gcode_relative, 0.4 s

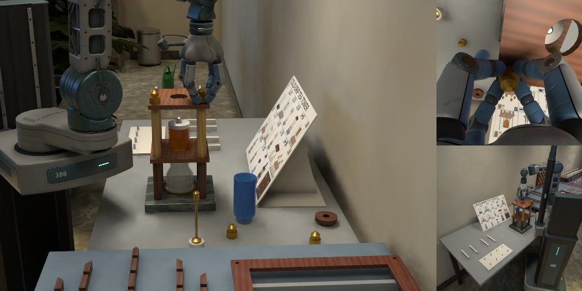R 227 354 1036, 0 0 -100, -36 93 0, 21, tips 0 -20 156, 20 0 157, 0 20 156, -20 0 157. Base. Camera 1445 -501 1459, -75 56 -35, 60 80 0

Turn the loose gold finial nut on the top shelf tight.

G91 G1 X0.2 Y-0.7 Z-1.1 A0.0 B-0.2 C-47.6 S6.0
